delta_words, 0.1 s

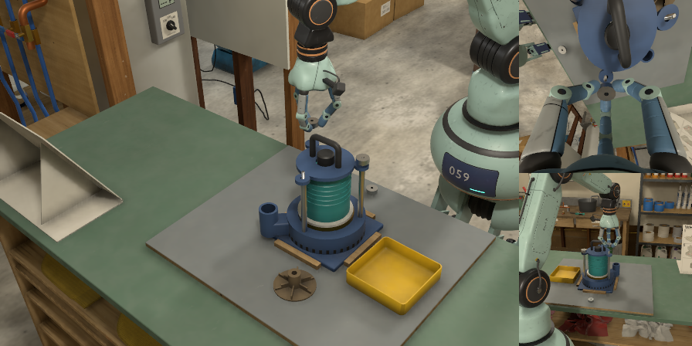R 70 683 1125, -1 100 0, -100 -1 -1, 21, tips 0 -17 146, 17 10 146, -16 10 146. Camera 1802, -4 58 81, 100 6 0

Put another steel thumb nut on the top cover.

R right 1 down 6 close 15t500512494i484491491m515491491
